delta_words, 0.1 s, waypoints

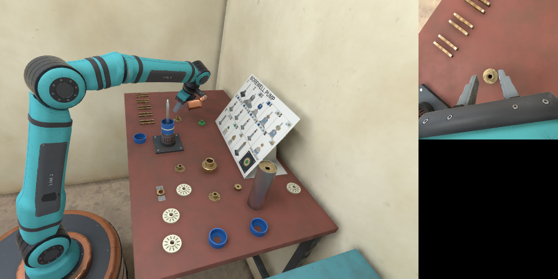R -97 556 1020, -39 91 16, 38 0 92, 41. Camera 624, 6 58 81, 99 -11 0

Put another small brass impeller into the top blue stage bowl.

R down 6 away 1
